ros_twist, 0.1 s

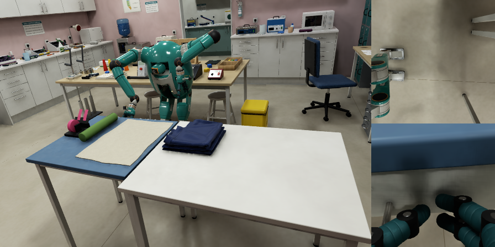R 625 -92 722, 78 0 -63, -1 -100 -1, 5, tips 0 -12 145, 12 11 147, -12 11 147. L 344 274 889, 0 0 -100, 100 1 0, 126, tips 0 75 146, 12 -74 147, -12 -74 147. Base. Camera 2002 1043 1476, -83 -38 -41, -38 92 -10

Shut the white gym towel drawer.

right_twist: {linear: {x: 0.022, y: 0.001, z: -0.005}, angular: {x: 0.00, y: 0.00, z: 0.00}}
right_gripper: {position: 0.007}
right_thumb: {thumb_x: 0.000, thumb_y: 0.000, thumb_z: 0.000}
right_index: {index_x: 0.000, index_y: 0.000, index_z: 0.000}
right_middle: {middle_x: 0.000, middle_y: 0.000, middle_z: 0.000}
left_twist: {linear: {x: 0.000, y: 0.000, z: 0.000}, angular: {x: 0.00, y: 0.00, z: 0.00}}
left_gripper: {position: 0.126}
left_thumb: {thumb_x: 0.000, thumb_y: 0.000, thumb_z: 0.000}
left_index: {index_x: 0.000, index_y: 0.000, index_z: 0.000}
left_middle: {middle_x: 0.000, middle_y: 0.000, middle_z: 0.000}
cmd_vel: {linear: {x: 0.000, y: 0.000}, angular: {z: 0.00}}
